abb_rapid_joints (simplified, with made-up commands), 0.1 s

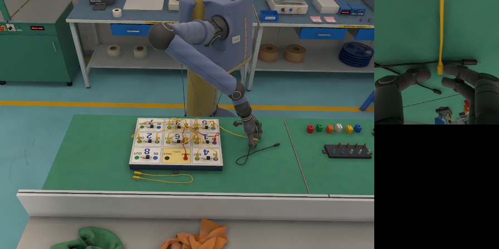R joints -27 117 4 122 -31 7 22, 651 -460 12, 31 29 -90, -42 90 14, 22, tips 0 -23 158, 15 22 160, -15 21 160. Torso joints 554. Base. Camera 1166 -1551 1194, -50 53 -68, 71 70 2
MoveAbsJ [-27.1,116.8,4.0,122.0,-30.7,6.8,21.7], v10, fine, tool0;
g_MoveTo 22.2;
Set_thumb [0.0,-23.0,158.3];
Set_index [15.2,22.2,159.5];
Set_middle [-15.2,21.3,159.9];
Set_torso [553.6];
Set_base [0.0,0.0,0.0];

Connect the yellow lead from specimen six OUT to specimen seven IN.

MoveAbsJ [-26.7,116.6,3.9,123.4,-31.5,3.6,25.9], v60, fine, tool0;
g_MoveTo 22.1;
Set_thumb [0.0,-23.3,158.4];
Set_index [15.2,22.8,159.6];
Set_middle [-15.2,21.5,160.0];
Set_base [0.1,0.0,0.0];
